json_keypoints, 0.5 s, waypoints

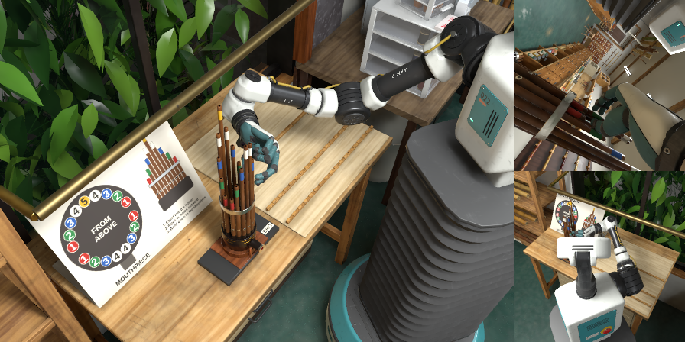R 549 -121 287, 58 81 0, -81 58 0, 13, tips 15 33 125, 24 61 126, 6 61 125, -10 40 66, -22 39 59. Base. Camera 756 556 1136, -20 -62 -76, -95 30 0
{"arm": {"points": [479.6, -218.6, 287.7, 562.8, -130.5, 287.3, 536.1, -111.4, 287.2], "thumb": [15.1, 32.8, 124.6], "index": [24.3, 60.5, 125.5], "middle": [6.3, 60.8, 125.3], "ring": [-9.5, 40.3, 65.6], "little": [-21.7, 39.1, 59.1]}, "base": [0.0, 0.0, 0.000]}

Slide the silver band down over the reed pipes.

{"arm": {"points": [480.3, -218.6, 288.1, 558.1, -126.6, 287.6, 541.8, -115.0, 287.5], "thumb": [15.1, 39.7, 123.3], "index": [23.3, 54.5, 125.5], "middle": [6.3, 55.8, 125.3], "ring": [-9.5, 40.3, 65.2], "little": [-21.6, 39.1, 58.7]}, "base": [0.0, -0.1, -0.001]}
